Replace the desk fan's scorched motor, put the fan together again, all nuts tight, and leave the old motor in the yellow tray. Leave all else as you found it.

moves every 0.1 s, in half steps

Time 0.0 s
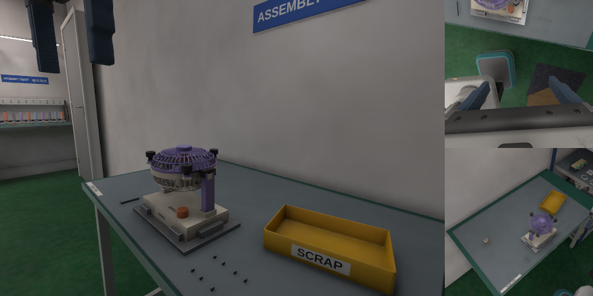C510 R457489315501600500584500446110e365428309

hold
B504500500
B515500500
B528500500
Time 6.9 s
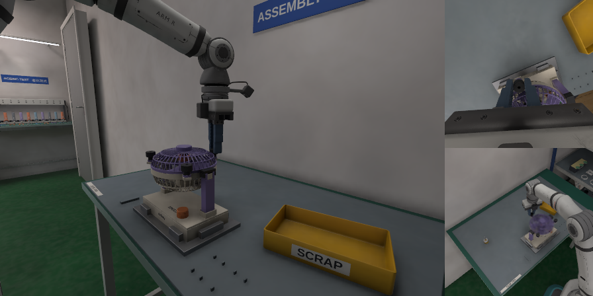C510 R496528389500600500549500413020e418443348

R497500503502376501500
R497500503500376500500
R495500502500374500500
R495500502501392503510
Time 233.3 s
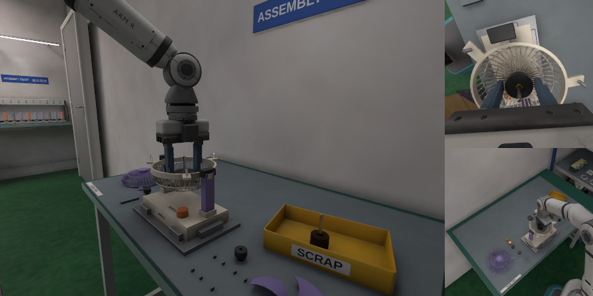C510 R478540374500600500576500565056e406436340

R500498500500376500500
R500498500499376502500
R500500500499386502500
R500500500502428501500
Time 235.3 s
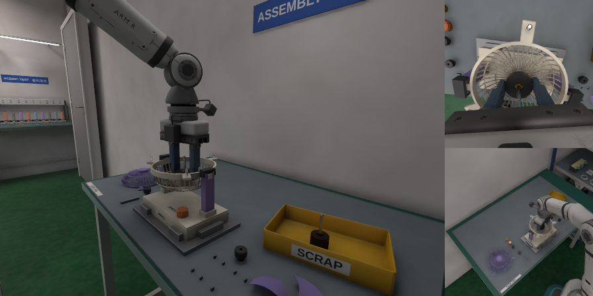C510 R478540374500600501579501438049e406436340

R498498499498542499500
R498498499498542499500
R500498500498542499500
R498498499498542499500
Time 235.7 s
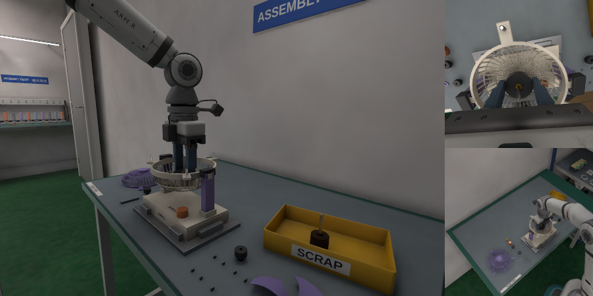C510 R478540374499600501556501417049e406436340

R498498499498540499500
R498498499498540499500
R498498499498542499500
R498498499498542499500
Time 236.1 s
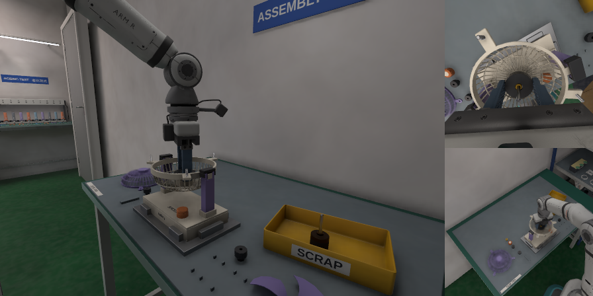C510 R478540374500600501529501404049e406436340

R498498499498542499500
R498498499498542499500
R498498499498542499500
R498498499498540499500
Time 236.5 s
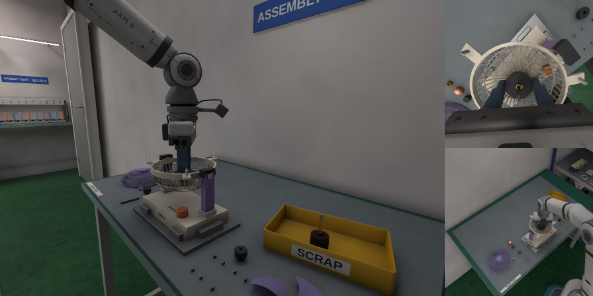C510 R478540374500600501498501400049e406436340

R498498499497540501500
R498498499497542501500
R498498499497542501500
R497498501497542501500
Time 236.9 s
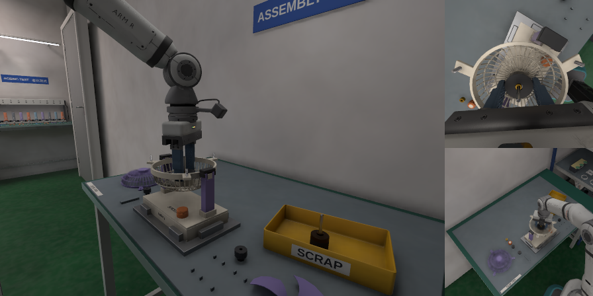C510 R479540374500600501469501405049e406436339

R497498501497540501500
R500500500500500500500
hold
hold
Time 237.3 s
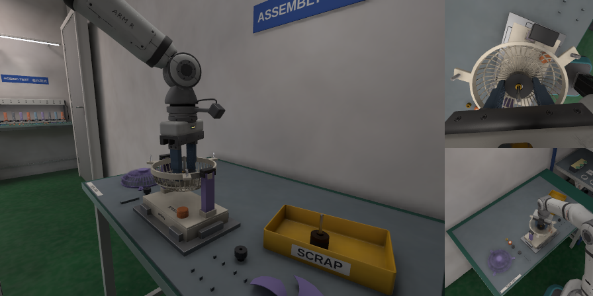C510 R479540374500600501461501408049e406436339

hold
hold
R500500500500496500510
R500500500500496500508
hold
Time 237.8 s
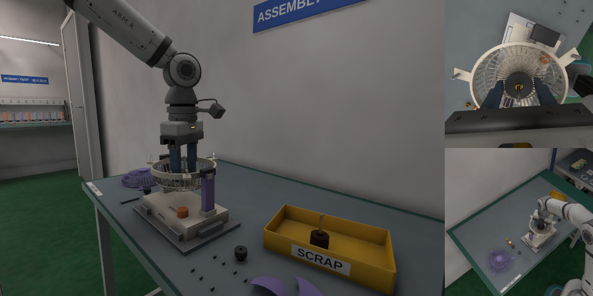C510 R479540374501600501462501407057e406436339

hold
hold
hold
R500470500497500501500
R500440500
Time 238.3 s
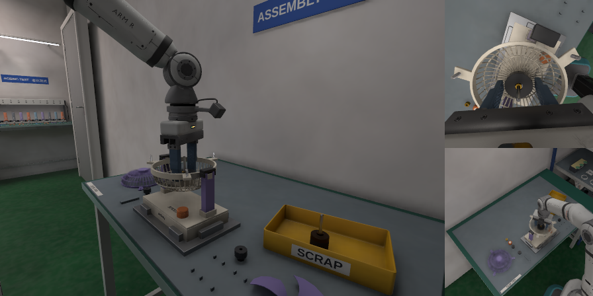C510 R479538374500600501463500407057e405435339

R500424500
R497430507499494502500
R495448539499480502500
R488470575500466500468
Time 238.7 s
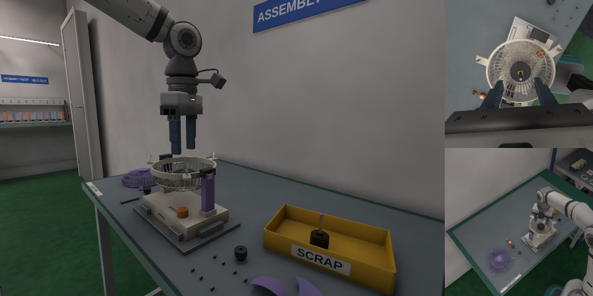C510 R478524377499600500468500405057e401434338

R482492612500454500500
R476506631500446500500
R475522637500440500500
R477538633502440501500
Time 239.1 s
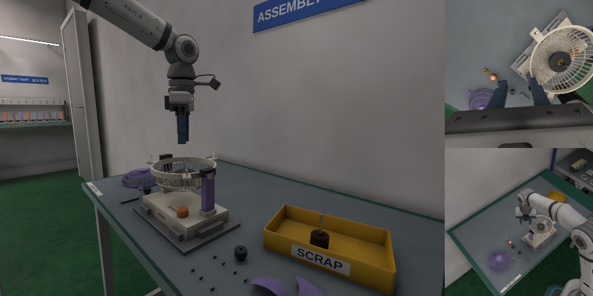C510 R473525402500600499506499400036e404437349

R479560623502440501500
R480582611502440501500
R484604586502440501500
R491618559502444501500
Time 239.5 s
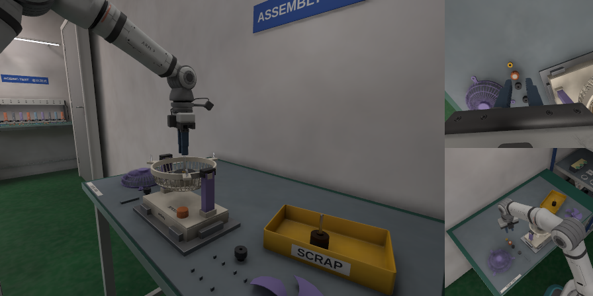C510 R469541425500600499547499412025e410446365

R496606531502454501500
R496580514503466499500
R499542502501480498500
hold
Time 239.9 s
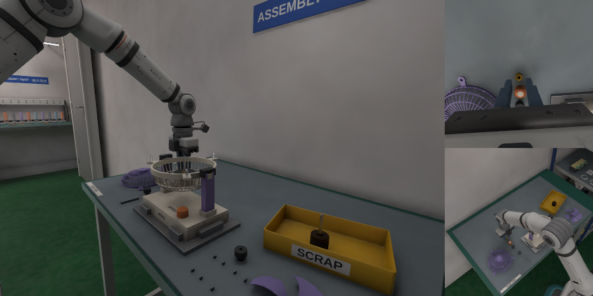C510 R469558430500600500568500427025e415452371

R500500500
hold
hold
hold
R501512498
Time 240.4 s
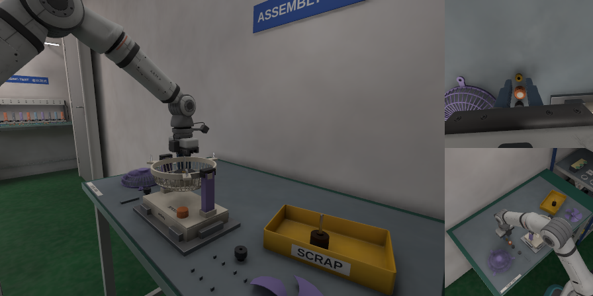C510 R469558430500600499569499427025e415452372

R500526500502502501500
R502534501
R500530500
R501522498
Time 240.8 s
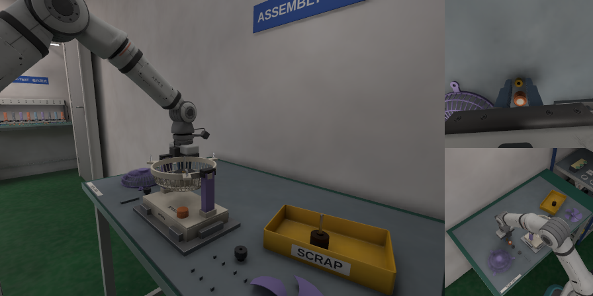C510 R469564430500600500568500427025e416454373

R500512500500500500485
hold
hold
hold
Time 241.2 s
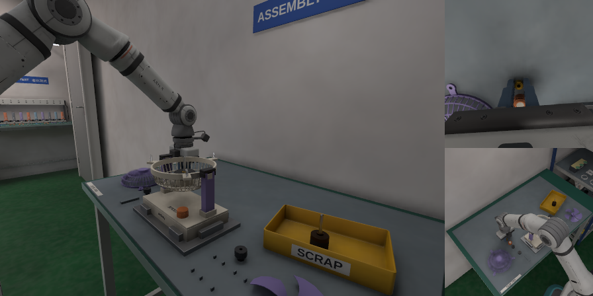C510 R469565430500600500568500427016e417455374

hold
hold
R500500500500500500495
R500500500500500500504
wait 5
R499472497
R500440496
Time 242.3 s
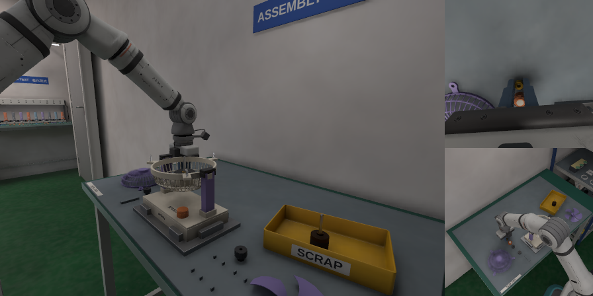C510 R469562430500600500568500427015e416454373

R504404486
R506388474
R509382452
R511390431
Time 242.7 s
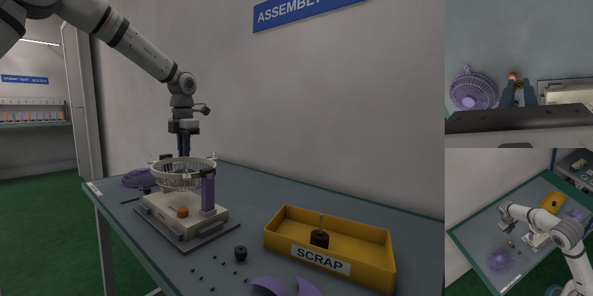C510 R470539422500600501568500427015e411446364

R516408409
R518428395
R519450380
R522466375
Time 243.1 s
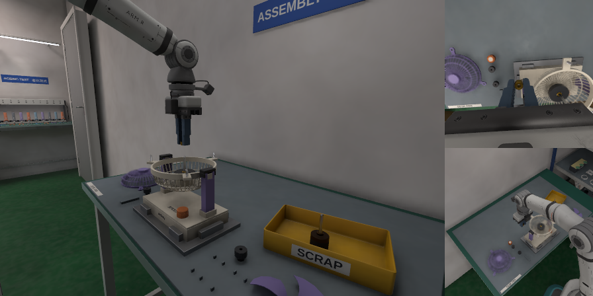C510 R474525399500600501568501427015e404437349

R523480373
R521492377
R517504401
R513514432
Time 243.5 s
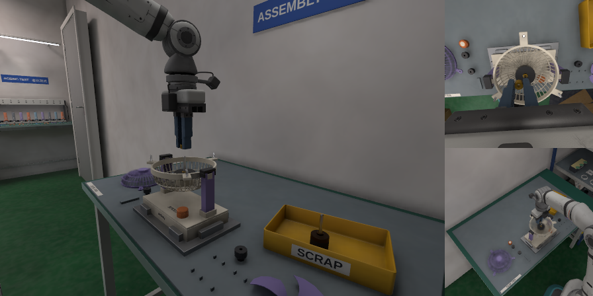C510 R478524376500600501568501427015e400434338

R508512466
hold
hold
hold
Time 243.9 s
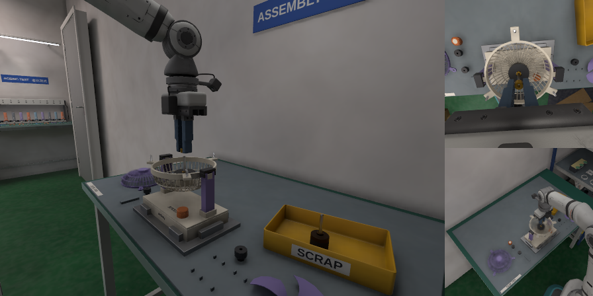C510 R478525374500600500568500427015e401433337

R500502500
hold
R498504499
R500508500
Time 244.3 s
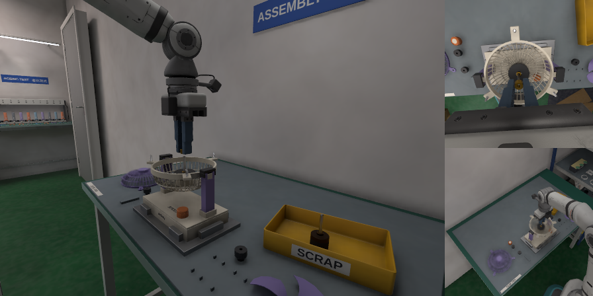C510 R478526374500600500568500427015e401433337

R500510500
R500512500
R500512500
R500510500
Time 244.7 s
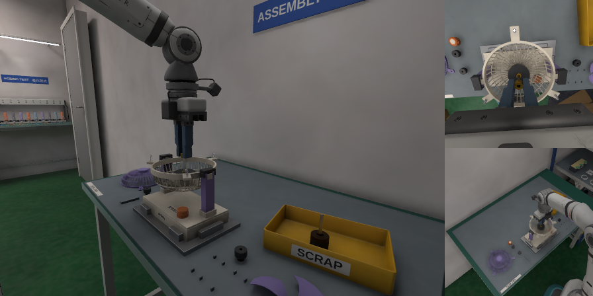C510 R478528374500600500568500427015e401434338

R498512499
R498512499
R500512500
R500512500
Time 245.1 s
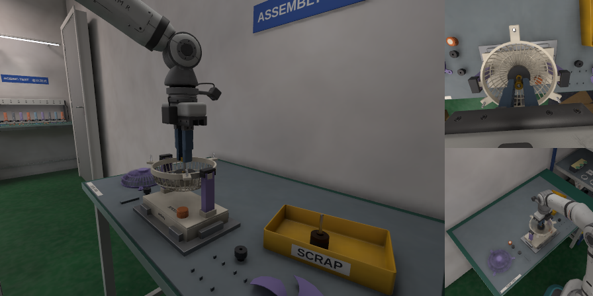C510 R478531374500600500568500427015e402434338

R498512499
R498512499
R498512499
R498512499
